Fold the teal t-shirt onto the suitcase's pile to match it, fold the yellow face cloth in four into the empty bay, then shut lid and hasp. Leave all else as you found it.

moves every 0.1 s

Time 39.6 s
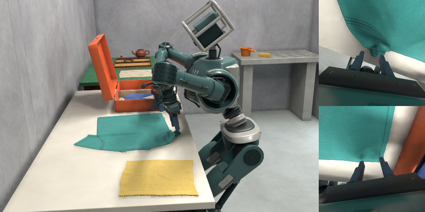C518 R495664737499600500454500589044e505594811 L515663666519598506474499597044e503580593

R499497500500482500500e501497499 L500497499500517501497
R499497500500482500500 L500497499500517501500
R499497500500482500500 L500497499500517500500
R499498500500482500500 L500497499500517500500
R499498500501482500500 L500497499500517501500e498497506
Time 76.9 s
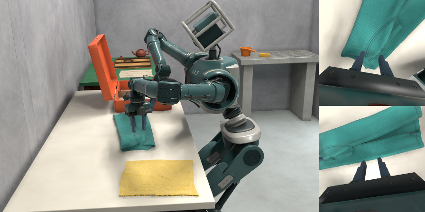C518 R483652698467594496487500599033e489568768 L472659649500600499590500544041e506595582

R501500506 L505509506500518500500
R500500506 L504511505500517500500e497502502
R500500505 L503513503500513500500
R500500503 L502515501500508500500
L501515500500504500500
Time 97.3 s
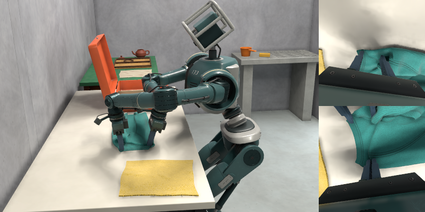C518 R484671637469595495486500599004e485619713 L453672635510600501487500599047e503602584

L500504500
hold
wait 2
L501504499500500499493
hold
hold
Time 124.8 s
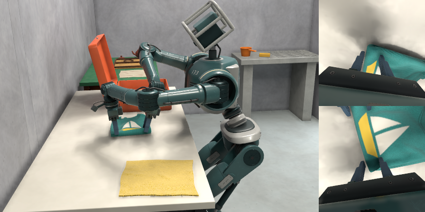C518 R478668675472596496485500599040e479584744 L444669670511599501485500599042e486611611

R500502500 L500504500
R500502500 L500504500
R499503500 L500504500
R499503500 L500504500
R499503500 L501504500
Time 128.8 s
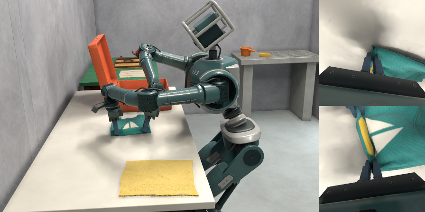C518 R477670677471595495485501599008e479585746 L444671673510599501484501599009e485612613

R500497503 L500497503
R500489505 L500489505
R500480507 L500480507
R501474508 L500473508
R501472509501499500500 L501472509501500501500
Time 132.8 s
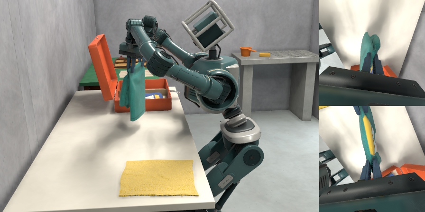C518 R473595709478594476404483523008e497572791 L464596678486598515404483523008e499572606

R494494499500487500500 L509494496500487499500e514483496
R494495499500488500500 L509495496500487500500e512486496
R493496498500488500500 L508495496500488500500e512487496
R492496498500487500500 L508496496500488500500e515485497
R493496499500488500500 L508497496500488500500e516484498
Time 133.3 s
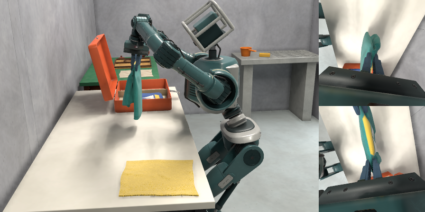C518 R469593708484594471401483499008e495575789 L468594676483598511401483499008e506564604

R494497499500490500500 L508497497500489500500e515485499
R495498499500492500500 L506497497500492500500e510490499
R496499500500494500500 L504498498500494500500
hold
R500500500500499500500
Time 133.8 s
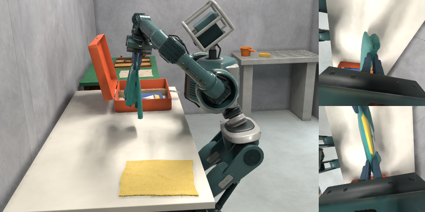C518 R467592708488594470402483488008e493576788 L471593675482598508402483488008e511559604

hold
hold
hold
hold
hold
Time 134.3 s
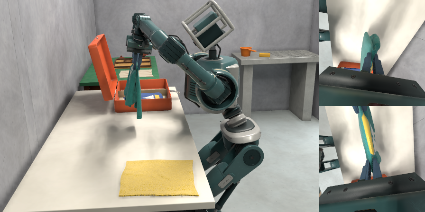C518 R467592708488594469402483488008e493576788 L471593675482598508402483488008e511559604

hold
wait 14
B500499500
B500496500
B499492500
B499489500
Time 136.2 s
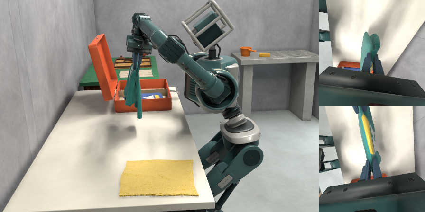C518 R467592710488594470402483488008e493576790 L471593677482598508402483488008e511559605

L501500500 B499486500
B500484500
B499481500
B499478499
B499475499
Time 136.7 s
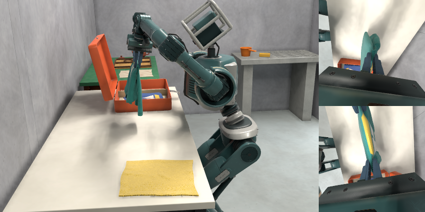C518 R467592721488594470402483488008e493576800 L471593688482598509402483488008e511559615

B499472500
B498470500
B498468500
B499467499
B499466499
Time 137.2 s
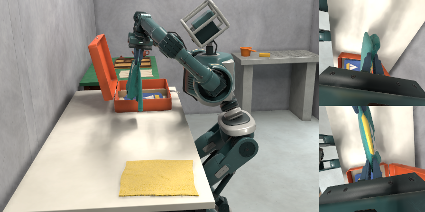C518 R467592738488594470402483488008e493576817 L470593705482598509402483488008e510559632

B498464500
B498463500
B498463499
B498462499
B498462500
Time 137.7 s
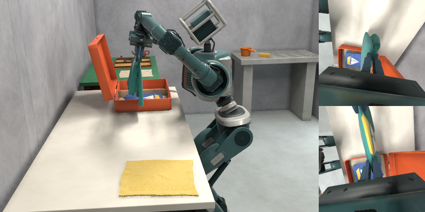C518 R467592759487594470402483488008e493576838 L470593726482598509402483488008e510559653

B498462500
B498462500
B499462499
B499464499
B498465500
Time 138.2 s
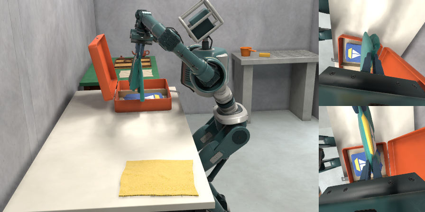C518 R466592780487594470402483488008e493576859 L469593747482598509402483489008e509559674

B498466500
B498468499
B499469499
B499471500
B499474500
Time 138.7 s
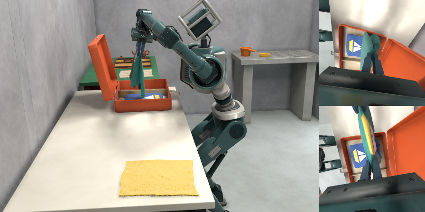C518 R466592798487594470402483488008e492576877 L469593765482598508402483489008e509559692

B499477500
B499479500
B499482500
B499484500
B499487499
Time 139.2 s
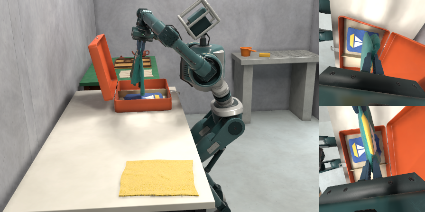C518 R466592808487594470402483489008e492576888 L469593775482598509402483489008e509559703

B499490499
B500494500
hold
hold
hold
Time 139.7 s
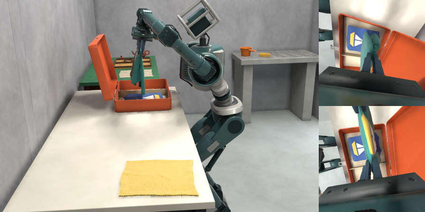C518 R466592810487594470402483489008e492576891 L469593778482598509402483489008e509559706

hold
hold
R500500500 L500500500
hold
hold
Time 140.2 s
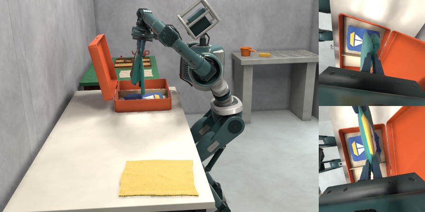C518 R466592810487594470402483489008e492576891 L469593778482598509402483489008e509559706

hold
hold
hold
hold
hold
R495499499 L496499499
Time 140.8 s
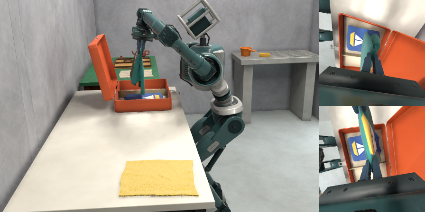C518 R466592810487594470402483489008e492576891 L469593778482598509402483489008e509559706

R490499498 L491499497
R485500497500499501500 L485499496500499501500
R482499497 L483499496
R481499497 L482499496500499501500
R481499497500499501500 L482499496
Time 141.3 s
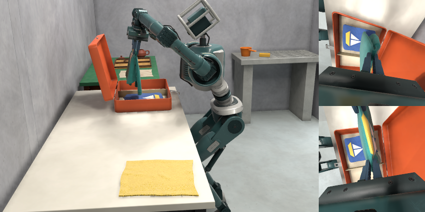C518 R458591809487594469402482488008e490576887 L461592776481598509402482488008e507560707

R481500497 L482499497500499501500
R481500497 L482499497
R482500497500500501500 L482499496500499501500
R482500498500499502500 L482499496500498501500
R482500498 L482500497
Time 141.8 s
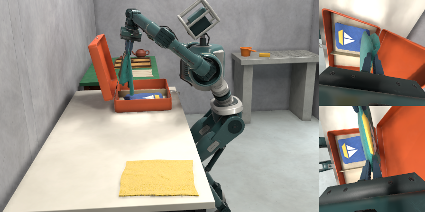C518 R448591807486594469403481486008e487577882 L451592774480598508403481486008e504562710

R481500498 L482501497500499501500
R480502498499500501500 L480502497500500502500
R480504498499500502500 L479504497500500502500
R479507498500500502500 L479507497
R480509497500500502500 L480508497500500502500
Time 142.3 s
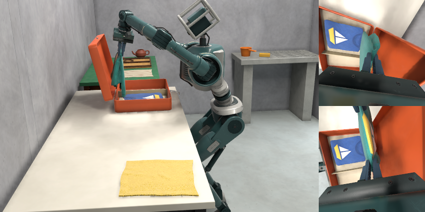C518 R436593806484593468403479486008e485578877 L440594773478597508403479485008e500564714

R483510498 L484510498
R488511500500500502500 L488511498499499502500
R494513500 L494513499
R501515500500500502500 L500515500500500501500
R505516501 L505516500500500502500
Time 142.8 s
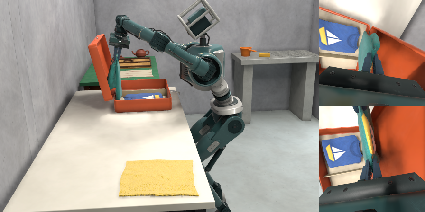C518 R431600805481593468404476486008e483582877 L435601773475597508404476485008e498567714

R508515502500500501500 L509515501
R512513502500500501500 L512513501500500501500
R515511502500500501500e505502514 L514511501500500501500
R516509502500500501500 L517509502500500501500
R517508502500499501500 L518508502500500501500
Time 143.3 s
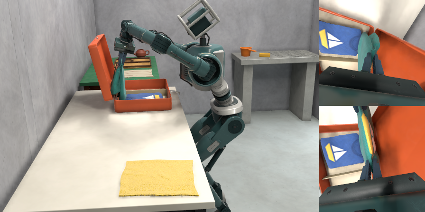C518 R438607806479592468404474487008e485584885 L442608774472596508405474486008e500569708

R517509502500499501500 L517509502
R516510502500500501500 L516510502
R515510502 L515510502500500501500
R515510502 L514511501
R514510502 L513511501
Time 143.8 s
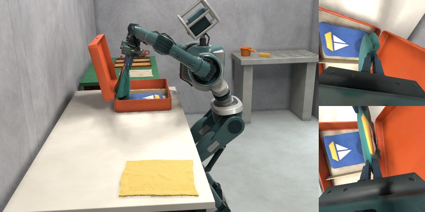C518 R447613807478592467405472486008e487587891 L451614774471595508405472486008e502569703

R511509502500500501500 L512509501e504497497
R509508501 L510508501499500500500e504497498
R507505501 L507505501
R504503501 L503503500
hold
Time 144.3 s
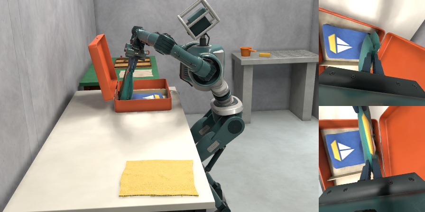C518 R452617808477592467405471487008e489589894 L455617775470595507405472486008e503569702

L501500500
hold
hold
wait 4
R504503501 L503503500
R508506501 L508506501
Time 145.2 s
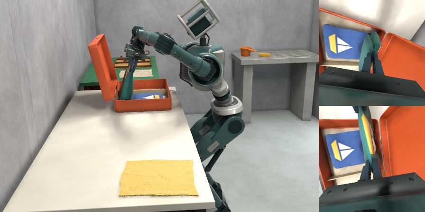C518 R452617808477592467405471486008e489589894 L456618775471595507405472486008e503569702

R512509501501500499500 L512509501500501499500
R515511502 L515511501
R516512502 L516512502501501499500
R516513502500500499500 L516513503e509489499
R515513502 L516513502500501499500e516476505
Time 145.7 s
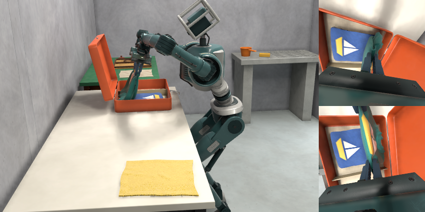C518 R460623808478592468405473486008e490591897 L464624776472596509405473487008e506567700

R515512503500499499500 L516512502500501499500e518474508
R515512502501499498500 L515512502500501499500e517477509
R515513502 L515513502500501499500e516479510
R515514502500500499500 L515513502500501499500e514481511
R515514502500500499500 L515513502500501499500e514482512
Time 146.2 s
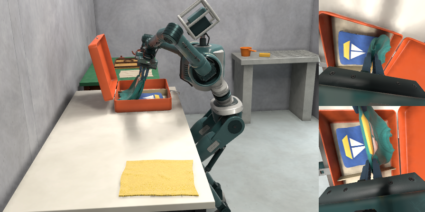C518 R469630809481593468404475486008e492593900 L473631777474596509404475489008e515555705

R515514502 L515514502500501499500e514482513
R515514502500500499500 L515514502501501499500e513484514
R515514502 L515513502500501499500e511485515
R514514501 L514514501500502499500e510486517
R513514501500500499500 L514514501e509488517
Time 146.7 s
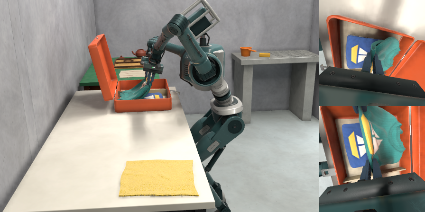C518 R477638810482593468404476486008e493596902 L481639777475596510403476492008e522546713

R514515502 L514514501500501498500e508490518
R514515502501500499500 L513515502500501498500e507491519
R513515502 L512515502500502499500e505492519
R511514501500499499500 L512514501500502499500e504493519
R510512501500500498500 L510512501500501499500e504494517
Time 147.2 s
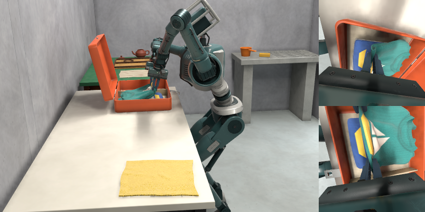C518 R484647811484594469403478486008e493599904 L488647778478597510402479494008e525541724

R508510501 L508510501500501499500e502496514
R506508501 L506508501e502497511
R503504501 L503504500e501499506
L501501500
hold
